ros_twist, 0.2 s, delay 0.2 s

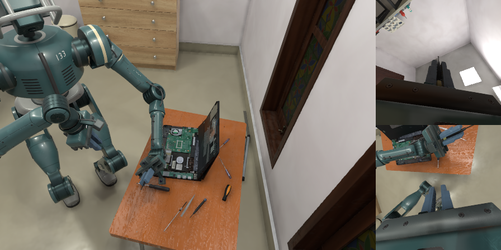R 446 23 403, -1 35 -94, 81 -55 -21, 14. L 586 110 281, 63 -62 47, 28 74 62, 9. Base. Camera 1047 -103 1069, -53 46 -71, 61 79 5

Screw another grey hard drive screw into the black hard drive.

right_twist: {linear: {x: 0.002, y: -0.016, z: 0.052}, angular: {x: 0.00, y: 0.00, z: 0.00}}
right_gripper: {position: 0.014}
left_twist: {linear: {x: 0.054, y: 0.171, z: -0.130}, angular: {x: -0.58, y: 1.81, z: 0.23}}
left_gripper: {position: 0.000}
cmd_vel: {linear: {x: 0.000, y: 0.000}, angular: {z: 0.00}}
